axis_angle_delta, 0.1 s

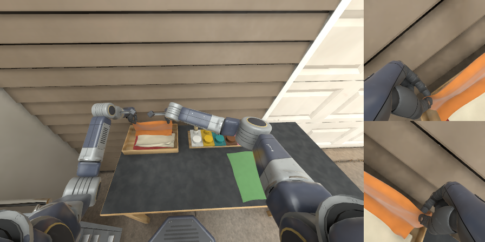R 629 61 134, 8 10 -99, 99 10 9, 0, tips 14 47 123, 16 61 124, 7 45 63, -10 43 56, -22 42 51. L 639 262 140, 7 -9 -99, -99 11 -8, 0, tips 15 -38 123, 17 -52 124, 7 -45 62, -10 -43 56, -22 -42 51. Base. Camera 116 -2 671, 69 -3 -72, -4 -100 0

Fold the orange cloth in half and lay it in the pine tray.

right position: 0.3 0.0 -0.9; rotation: 0.63 -0.78 -0.07 0.1; thumb: 0.3 1.1 -0.4; index: 0.1 -0.9 -0.3; middle: 0.0 0.0 0.0; ring: 0.0 0.0 0.0; little: 0.1 -0.1 0.1
left position: 0.2 0.1 -1.0; rotation: 0.20 -0.69 0.70 0.1; thumb: 0.1 -1.1 -0.4; index: 0.2 1.0 -0.5; ring: 0.0 0.0 0.0; little: 0.1 0.0 0.0
base: 0.0 0.0 0.0
